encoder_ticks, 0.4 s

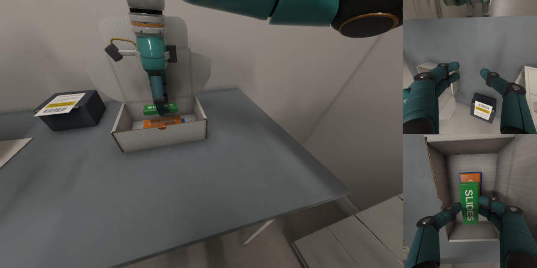R joints 76 21 -52 74 64 -96 60, 510 7 848, 0 6 -100, 100 1 0, 27, tips 0 -22 145, 12 22 146, -12 22 146. L joints 29 69 -7 132 90 -91 -36, 341 243 936, 7 -34 -94, 3 94 -34, 37, tips 0 28 145, 12 -27 147, -12 -26 146. Torso joints 468. Base. Head -14 42. Camera 189 -20 1024, 72 -18 -67, -24 -97 0
2916,2281,1454,2889,2771,959,2730,27,0,-22,145,12,22,146,-12,22,146,2374,2836,1968,3549,3068,1012,1634,37,0,28,145,12,-27,147,-12,-26,146,468,0,0,2048,1890,2525

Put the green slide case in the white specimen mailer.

2900,2260,1424,2840,2754,1011,2715,12,0,-12,141,12,12,143,-12,13,143,2373,2836,1968,3549,3067,1012,1633,37,0,28,145,12,-27,147,-12,-26,147,468,0,0,2048,1890,2525
